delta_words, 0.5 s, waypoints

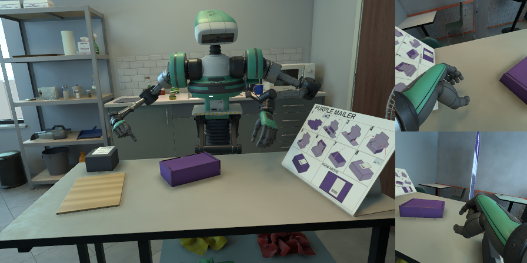R -321 326 1179, 61 67 -42, 2 -54 -84, 17, tips 15 24 125, 16 69 125, 6 44 75, -10 40 66, -21 39 60. L 233 333 1049, -43 90 -4, -21 -5 98, 46, tips 15 -17 124, 21 -78 126, 4 -77 125, -12 -78 121, -27 -79 109. Base. Camera 456, -1 25 97, 100 5 0

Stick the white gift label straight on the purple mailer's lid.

R left 154 down 25 away 92 tipnear 11 cw 21 tipleft 15 close 1t500500499i500501500m500500499r499500500l500500500 L right 0t500500500i500500500m500500500r500500500l500500500 B500500500
